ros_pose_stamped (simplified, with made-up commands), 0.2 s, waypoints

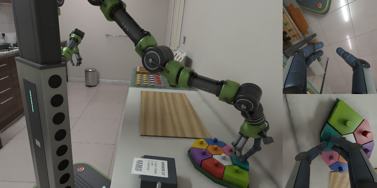R 166 -877 918, -9 7 -99, -72 68 11, 5, tips 0 -13 145, 12 10 146, -12 9 147. L 348 413 1012, 2 -10 -99, -18 98 -10, 31, tips 0 25 146, 12 -24 146, -12 -24 146. Base. Camera -536 -914 1353, 75 56 -35, 61 -79 6
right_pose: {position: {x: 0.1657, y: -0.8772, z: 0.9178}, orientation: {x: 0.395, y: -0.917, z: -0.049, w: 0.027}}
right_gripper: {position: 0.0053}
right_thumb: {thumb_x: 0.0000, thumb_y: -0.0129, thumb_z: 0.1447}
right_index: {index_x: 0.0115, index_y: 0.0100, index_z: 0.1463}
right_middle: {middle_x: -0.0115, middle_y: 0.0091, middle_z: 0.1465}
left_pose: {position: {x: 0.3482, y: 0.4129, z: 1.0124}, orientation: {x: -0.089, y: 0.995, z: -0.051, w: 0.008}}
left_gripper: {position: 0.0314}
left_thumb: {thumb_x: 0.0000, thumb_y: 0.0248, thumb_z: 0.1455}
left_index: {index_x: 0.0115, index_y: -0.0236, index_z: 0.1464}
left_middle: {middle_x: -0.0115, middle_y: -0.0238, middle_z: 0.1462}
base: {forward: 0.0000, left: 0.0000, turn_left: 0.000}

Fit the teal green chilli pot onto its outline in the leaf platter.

right_pose: {position: {x: 0.1654, y: -0.8768, z: 0.9075}, orientation: {x: 0.395, y: -0.917, z: -0.048, w: 0.028}}
right_gripper: {position: 0.0000}
right_thumb: {thumb_x: 0.0000, thumb_y: -0.0049, thumb_z: 0.1417}
right_index: {index_x: 0.0115, index_y: 0.0033, index_z: 0.1435}
right_middle: {middle_x: -0.0115, middle_y: 0.0023, middle_z: 0.1436}
left_pose: {position: {x: 0.3481, y: 0.4131, z: 1.0123}, orientation: {x: -0.089, y: 0.995, z: -0.051, w: 0.008}}
left_gripper: {position: 0.0312}
left_thumb: {thumb_x: 0.0000, thumb_y: 0.0255, thumb_z: 0.1453}
left_index: {index_x: 0.0115, index_y: -0.0239, index_z: 0.1464}
left_middle: {middle_x: -0.0115, middle_y: -0.0236, middle_z: 0.1461}
